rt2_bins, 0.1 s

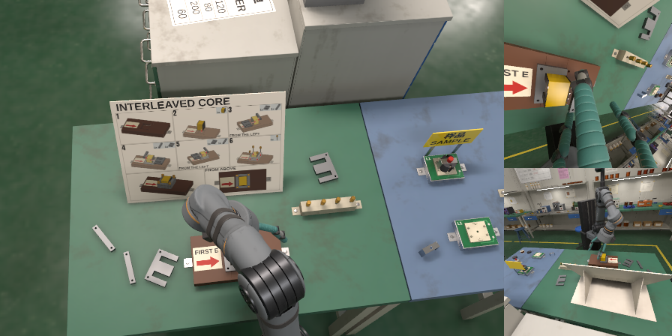R 380 -270 891, -31 -30 -90, 28 -93 22, 98. Base. Camera 211 92 2088, 23 -38 -89, -79 -61 5

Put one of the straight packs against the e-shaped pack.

0 128 128 120 128 128 130 83 128 128 128
